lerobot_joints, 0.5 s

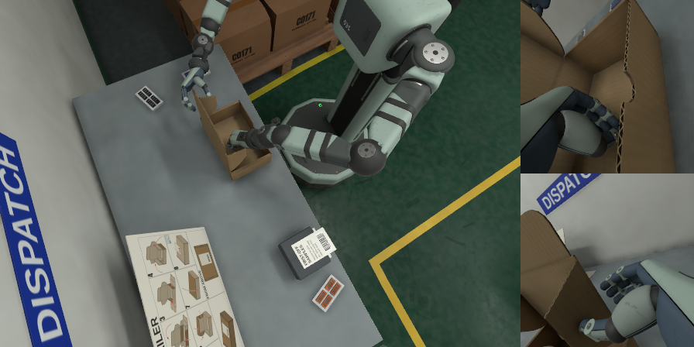R joints 93 34 42 78 -35 -9 2, 619 -59 154, -4 97 -24, 100 4 0, 44, tips 13 9 104, 18 66 105, 3 66 105, -11 65 102. L joints 84 34 75 91 33 10 -87, 542 65 12, 2 -2 -100, -67 74 -2, 1, tips 14 -35 101, 17 -47 103, 4 -50 103, -11 -56 102. Torso joints 721. Base. Camera 691 459 977, -16 -26 -95, -89 45 3
{"right_j1.pos": 93.2, "right_j2.pos": 34.0, "right_j3.pos": 42.3, "right_j4.pos": 77.5, "right_j5.pos": -35.0, "right_j6.pos": -9.3, "right_j7.pos": 1.6, "right_grip.pos": 55, "right_thumb_x.pos": 13.0, "right_thumb_y.pos": 9.4, "right_thumb_z.pos": 104.3, "right_index_x.pos": 17.5, "right_index_y.pos": 66.0, "right_index_z.pos": 105.4, "right_middle_x.pos": 3.1, "right_middle_y.pos": 66.2, "right_middle_z.pos": 105.3, "right_ring_x.pos": -10.6, "right_ring_y.pos": 64.6, "right_ring_z.pos": 102.0, "left_j1.pos": 83.7, "left_j2.pos": 33.8, "left_j3.pos": 74.7, "left_j4.pos": 90.7, "left_j5.pos": 32.6, "left_j6.pos": 9.7, "left_j7.pos": -86.5, "left_grip.pos": 1, "left_thumb_x.pos": 13.6, "left_thumb_y.pos": -35.0, "left_thumb_z.pos": 101.1, "left_index_x.pos": 17.2, "left_index_y.pos": -46.9, "left_index_z.pos": 102.6, "left_middle_x.pos": 3.7, "left_middle_y.pos": -49.5, "left_middle_z.pos": 103.0, "left_ring_x.pos": -10.6, "left_ring_y.pos": -55.8, "left_ring_z.pos": 102.0, "t1.pos": 720.7, "forward.pos": 0.0, "left.pos": 0.0, "turn_left.pos": 0.0}

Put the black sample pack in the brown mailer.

{"right_j1.pos": 93.1, "right_j2.pos": 34.2, "right_j3.pos": 42.2, "right_j4.pos": 77.3, "right_j5.pos": -35.3, "right_j6.pos": -9.8, "right_j7.pos": 1.6, "right_grip.pos": 58, "right_thumb_x.pos": 13.1, "right_thumb_y.pos": 9.0, "right_thumb_z.pos": 104.4, "right_index_x.pos": 17.5, "right_index_y.pos": 69.2, "right_index_z.pos": 105.6, "right_middle_x.pos": 3.2, "right_middle_y.pos": 68.2, "right_middle_z.pos": 105.8, "right_ring_x.pos": -10.5, "right_ring_y.pos": 69.3, "right_ring_z.pos": 102.0, "left_j1.pos": 82.9, "left_j2.pos": 33.5, "left_j3.pos": 74.3, "left_j4.pos": 90.1, "left_j5.pos": 32.3, "left_j6.pos": 9.6, "left_j7.pos": -86.8, "left_grip.pos": 22, "left_thumb_x.pos": 12.6, "left_thumb_y.pos": -25.1, "left_thumb_z.pos": 104.1, "left_index_x.pos": 17.1, "left_index_y.pos": -54.8, "left_index_z.pos": 104.8, "left_middle_x.pos": 3.7, "left_middle_y.pos": -54.9, "left_middle_z.pos": 105.2, "left_ring_x.pos": -10.7, "left_ring_y.pos": -56.0, "left_ring_z.pos": 102.0, "t1.pos": 720.1, "forward.pos": 0.0, "left.pos": 0.0, "turn_left.pos": 0.0}
